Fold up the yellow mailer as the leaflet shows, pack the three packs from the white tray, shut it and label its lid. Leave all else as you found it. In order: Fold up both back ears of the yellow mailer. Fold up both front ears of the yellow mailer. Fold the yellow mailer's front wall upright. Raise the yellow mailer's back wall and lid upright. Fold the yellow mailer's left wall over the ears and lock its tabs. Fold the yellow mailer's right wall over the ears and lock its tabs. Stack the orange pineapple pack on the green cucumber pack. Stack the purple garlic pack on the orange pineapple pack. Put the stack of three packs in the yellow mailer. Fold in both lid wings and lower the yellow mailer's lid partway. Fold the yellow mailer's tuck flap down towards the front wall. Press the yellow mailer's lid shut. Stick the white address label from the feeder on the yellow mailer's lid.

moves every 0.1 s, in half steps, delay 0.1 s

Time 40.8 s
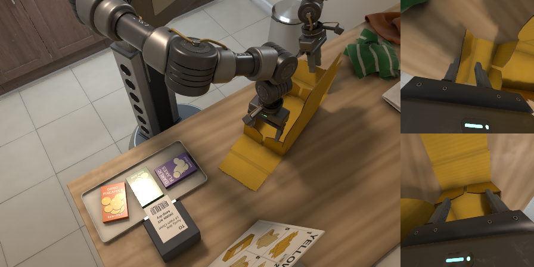C557 R544725396500600500420500559081e493630375 L594723463523593470441488420036e597626533

L538478548503500499500
L553496569506500496500
R497522501 L555516571508500495500e502502558
L545540562510500495500e501512537
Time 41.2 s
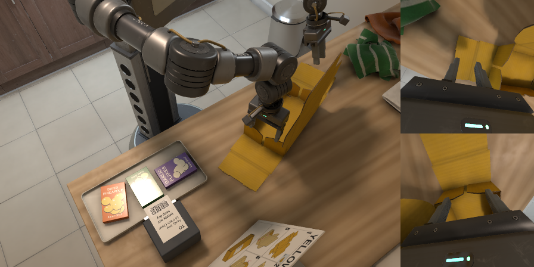C557 R544725396500600500420500560081e493630375 L601720473524593472441491420036e598625545

L536556547509500493500
L522572527508500495500
L513578511506500496500e502562494
L506554502503500497500e500550496
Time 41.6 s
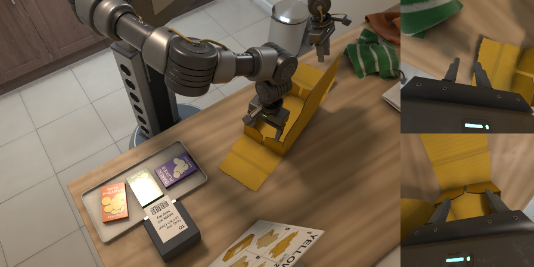C557 R544725396500600500420500560081e493629375 L608733481528593478441499419036e598634546

Le499526504
hold
L499500497
L501504496
